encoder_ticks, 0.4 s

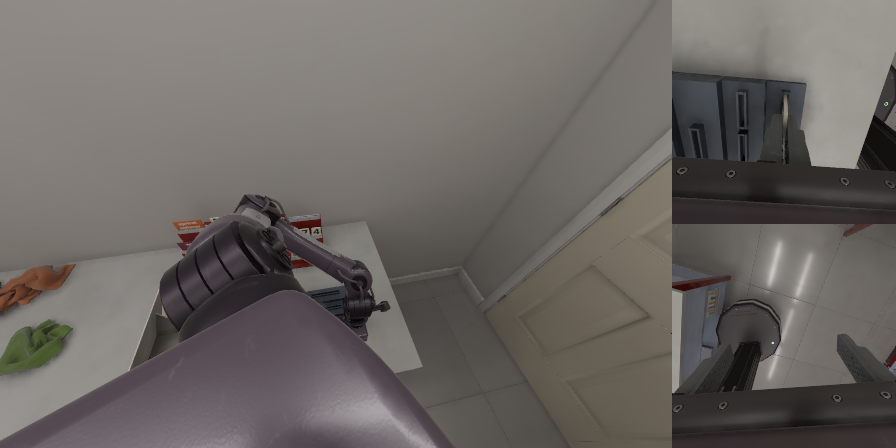R joints -20 125 24 122 -71 28 140, 399 -321 444, 0 0 -100, 0 -100 0, 110. L joints 22 60 -70 107 -54 -39 -86, 281 246 63, 0 0 -100, -39 -92 0, 3. Torso joints 928. Base. Head 57 46. Camera 98 67 839, 37 58 -73, 84 -55 0
1825,3473,2318,3432,1238,2363,3637,110,2294,2728,1257,3264,1439,1604,1074,3,928,0,0,2048,2696,2576

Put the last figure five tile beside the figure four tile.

1825,3473,2318,3432,1238,2363,3638,110,2317,2809,1296,3342,1369,1649,1120,0,928,0,0,2048,2695,2576
